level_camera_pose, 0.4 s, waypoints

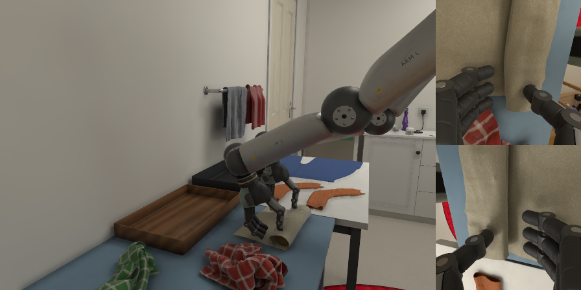R 233 405 986, 29 91 -31, -82 40 40, 36, tips 0 -28 145, 23 26 146, 0 26 146, -23 26 146. L 151 405 823, 42 91 -6, 82 -41 -40, 36, tips 0 28 145, 23 -26 146, 0 -26 146, -23 -26 146. Camera 448, 0 19 98, 100 0 0
R558601496529591469418540540036t500500500i500500500m500500500r500500500 L538601456542591494582459460036t500500500i500500500m500500500r500500500

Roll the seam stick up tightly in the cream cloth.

R557601497521594474415531542036 L536601457534594498585469458036
